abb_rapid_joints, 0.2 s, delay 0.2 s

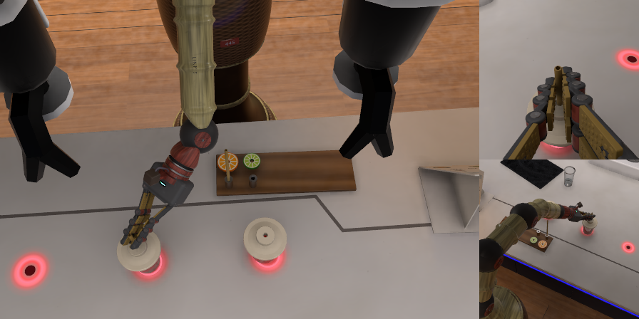R joints 16 31 57 51 -107 34 -47, 792 -375 1090, 49 -70 -52, -82 -57 0, 6. Torso joints 426. Camera 1152 -217 2049, -45 11 -89, 27 96 -2
MoveAbsJ [16.2,30.7,56.5,51.3,-106.8,34.1,-47.4], vmax, fine, tool0;
g_MoveTo 6.2;
Set_torso [426.5];

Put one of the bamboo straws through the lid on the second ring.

MoveAbsJ [16.2,30.5,56.5,51.5,-106.7,34.0,-47.5], vmax, fine, tool0;
g_MoveTo 30.4;
